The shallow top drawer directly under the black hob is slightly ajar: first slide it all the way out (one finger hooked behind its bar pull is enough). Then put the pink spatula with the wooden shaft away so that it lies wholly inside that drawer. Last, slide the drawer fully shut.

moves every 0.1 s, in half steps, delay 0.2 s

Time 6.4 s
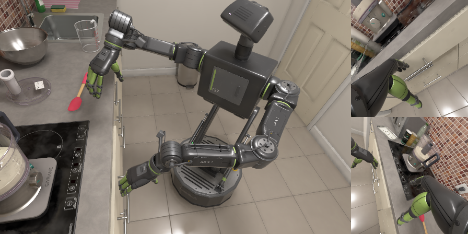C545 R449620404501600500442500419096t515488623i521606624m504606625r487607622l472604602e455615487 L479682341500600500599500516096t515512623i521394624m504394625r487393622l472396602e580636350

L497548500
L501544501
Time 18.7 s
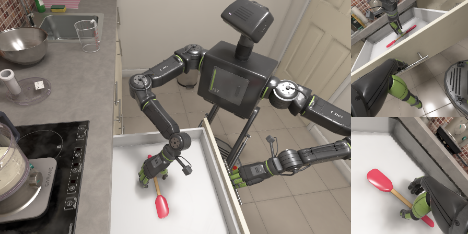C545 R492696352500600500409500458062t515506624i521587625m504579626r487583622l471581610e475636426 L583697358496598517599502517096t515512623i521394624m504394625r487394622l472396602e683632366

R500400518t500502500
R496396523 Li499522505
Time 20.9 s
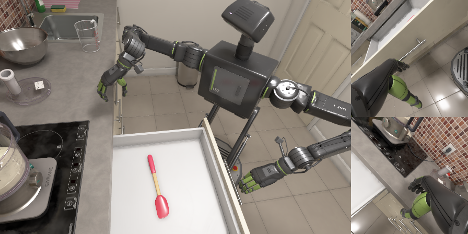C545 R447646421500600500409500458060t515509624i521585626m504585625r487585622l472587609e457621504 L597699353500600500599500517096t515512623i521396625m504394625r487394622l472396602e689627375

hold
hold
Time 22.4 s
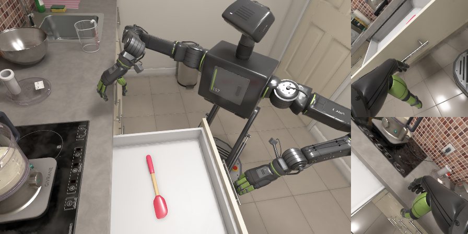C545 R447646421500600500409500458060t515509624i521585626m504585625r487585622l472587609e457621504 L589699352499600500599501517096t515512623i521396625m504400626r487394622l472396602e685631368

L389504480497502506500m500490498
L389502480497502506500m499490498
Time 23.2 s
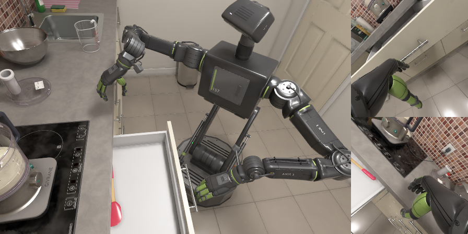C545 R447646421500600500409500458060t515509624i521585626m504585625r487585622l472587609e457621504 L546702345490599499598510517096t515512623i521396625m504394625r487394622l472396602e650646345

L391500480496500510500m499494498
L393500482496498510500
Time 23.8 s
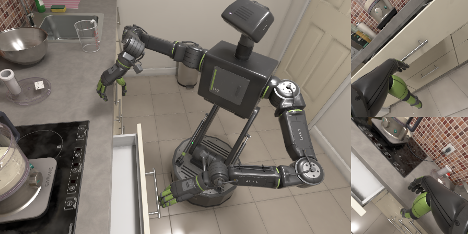C545 R446646421500600500409500458060t515509624i521585626m504585625r487585622l472587609e457621504 L508703338482598497597519516096t515512623i521396625m504393625r487394622l472396602e614653341

L400496483m498494499
L419496486
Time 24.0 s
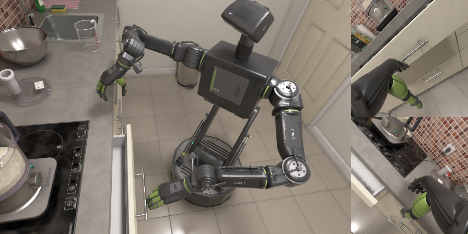C545 R446646421500600500409500458060t515509624i521585626m504585625r487585622l472587609e457621504 L500703337481598497597520516096t515512623i521396625m504393625r487394622l472396602e609653342

L438494488
L457496491m499497499
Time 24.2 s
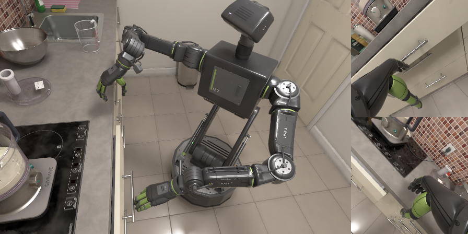C545 R446646421500600500409500458060t515509624i521585626m504585625r487585622l472587609e457621504 L489703335480598497597520516096t515512623i521396625m504392625r487394622l472396602e598653345

L468496493
L473496494m500498499
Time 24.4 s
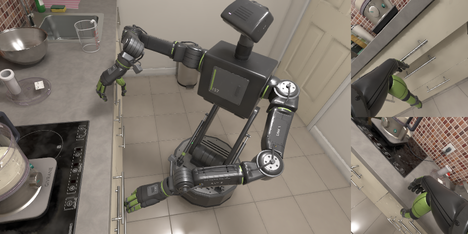C545 R446646421500600500409500458060t515509624i521585626m504585625r487585622l472587609e457621504 L482703334480598497597520516096t515512623i521396625m503391625r487394622l472396602e590653348

L476498494
L487498496m501501500
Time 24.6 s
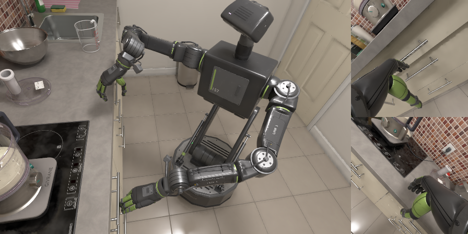C545 R446646421500600500409500458060t515509624i521585626m504585625r487585622l472587609e457621504 L478703333480598497597520516096t515512623i521396625m503391625r487394622l472396602e586652350

L497498500m501499500
Lm500497499
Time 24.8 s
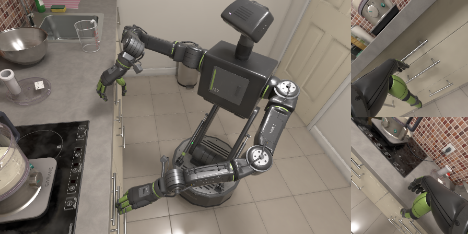C545 R446646421500600500409500458060t515509624i521585626m504585625r487585622l472587609e457621504 L475703332480598497596521516096t515512623i521396625m504395626r487394622l472396602e582652352

Lm500496499
L503498503m500495499
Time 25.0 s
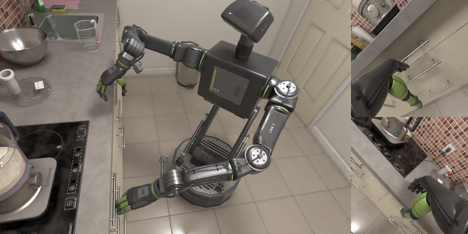C545 R446646421500600500409500458060t515509624i521585626m504585625r487585622l472587609e457621504 L475703332479598496596521517096t515512623i521396625m504396626r487394622l472396602e582652352

L514494505m500494498e512490489
L530490506m500494498
L551482509
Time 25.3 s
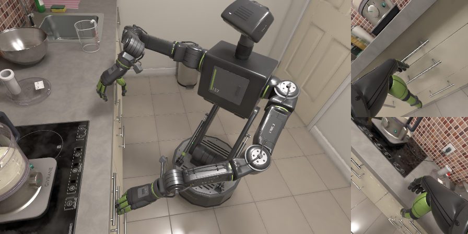C545 R446646421500600500409500458060t515509624i521585626m504585625r487585622l472587609e457621504 L475703332479598496596521517096t515512623i521396625m504395626r487394622l472396602e583652351

L570478512m500502501
L579474514
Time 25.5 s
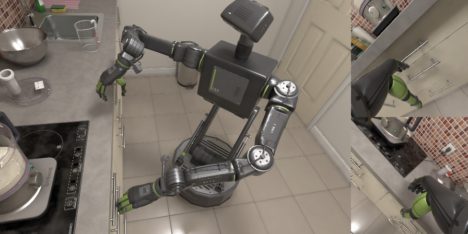C545 R446646421500600500409500458060t515509624i521585626m504585625r487585622l472587609e457621504 L477702333479598496596521516096t515512623i521396625m504391624r487394622l472396602e585651350

L576476514
L559480510
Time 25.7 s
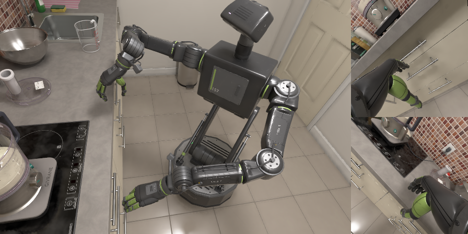C545 R446646421500600500409500458060t515509624i521585626m504585625r487585622l472587609e457621504 L483700334479598496596521516096t515512623i521396625m504391624r487394622l472396602e593650346

L540486506
L520494505
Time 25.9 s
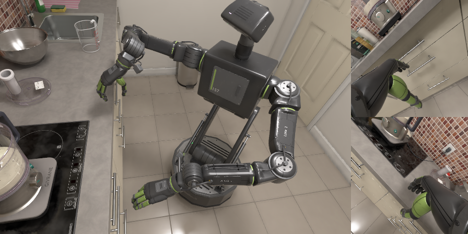C545 R447646421500600500409500458060t515509624i521585626m504585625r487585622l472587609e457621504 L493697335479598496596521516096t515512623i521396625m504393625r487394622l472396602e604649342

hold
hold
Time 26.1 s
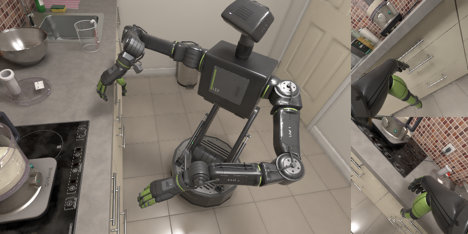C545 R446646421500600500409500458060t515509624i521585626m504585625r487585622l472587609e457621504 L496696336479598496596521516096t515512623i521396625m504393625r487394622l472396602e606649342

hold
hold
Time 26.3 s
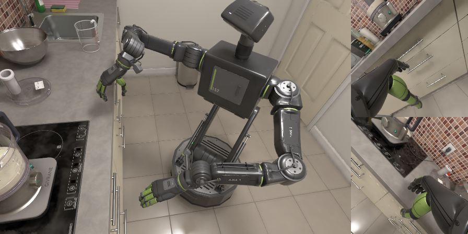C545 R446646421500600500409500458060t515509624i521585626m504585625r487585622l472587609e457621504 L496696336480598496596521516096t515512623i521396625m504393625r487394622l472396602e606649342

hold
L504496501
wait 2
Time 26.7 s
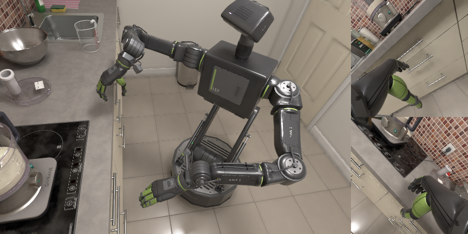C545 R446646421500600500409500458060t515509624i521585626m504585625r487585622l472587609e457621504 L497696336480598496596521516096t515512623i521396625m504393625r487394622l472396602e606649341

L504498501
hold
L503498500
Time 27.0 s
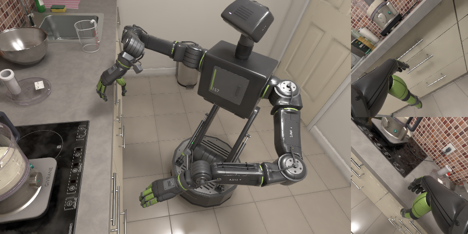C545 R446646421500600500409500458060t515509624i521585626m504585625r487585622l472587609e457621504 L497696336480598496596521516096t515512623i521396625m504393625r487394622l472396602e607649341

hold
hold
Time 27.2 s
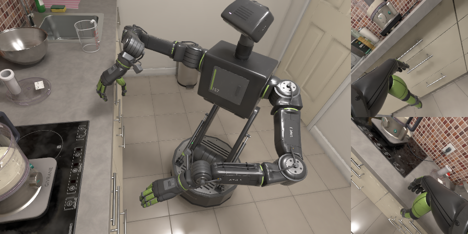C545 R446646421500600500409500458060t515509624i521585626m504585625r487585622l472587609e457621504 L497696336480598496596521516096t515512623i521396625m504393625r487394622l472396602e607649341

hold
hold
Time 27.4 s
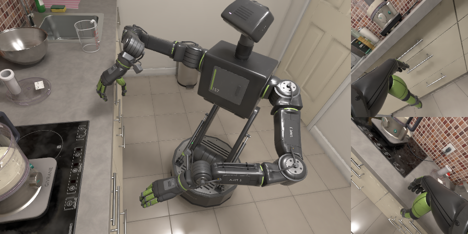C545 R446646421500600500409500458060t515509624i521585626m504585625r487585622l472587609e457621504 L497696336480598496596521516096t515512623i521396625m504393625r487394622l472396602e607649341

hold
hold
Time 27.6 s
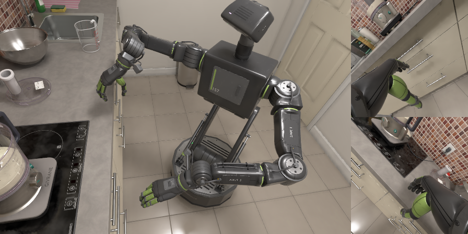C545 R446646421500600500409500458060t515509624i521585626m504585625r487585622l472587609e457621504 L497696336480598496596521516096t515512623i521396625m504393625r487394622l472396602e607649341

hold
hold
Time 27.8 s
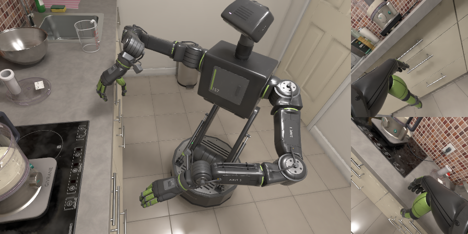C545 R446646421500600500409500458060t515509624i521585626m504585625r487585622l472587609e457621504 L497696336480598496596521516096t515512623i521396625m504393625r487394622l472396602e607649341

done
